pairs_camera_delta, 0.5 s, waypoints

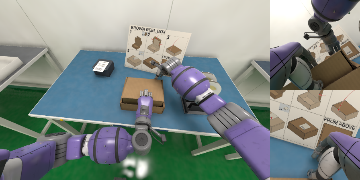R 145 -92 697, -28 49 83, 44 -70 56, 29, tips 15 25 124, 21 70 126, 4 69 125, -12 69 121. L 62 51 537, 8 -16 98, -7 98 16, 36, tips 15 -23 124, 21 -73 125, 4 -75 125, -13 -72 122. Base. Camera 555, 0 -63 -78

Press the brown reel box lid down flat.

R: position x=-1 y=+2 z=+1 rotation rx=+0.1 ry=+0.0 rz=-0.1 grip=+11 thumb thumb_x=-1 thumb_y=-10 thumb_z=+1 index index_x=+0 index_y=+0 index_z=+0 middle middle_x=+0 middle_y=+0 middle_z=+0 | L: position x=-2 y=+9 z=-2 rotation rx=-14.4 ry=-1.2 rz=+0.8 grip=+3 thumb thumb_x=+0 thumb_y=+2 thumb_z=+0 index index_x=+0 index_y=-1 index_z=+0 middle middle_x=+0 middle_y=-1 middle_z=+0 ring ring_x=+0 ring_y=-1 ring_z=+0 | base forward=+0 left=+0 turn_left=+0.0
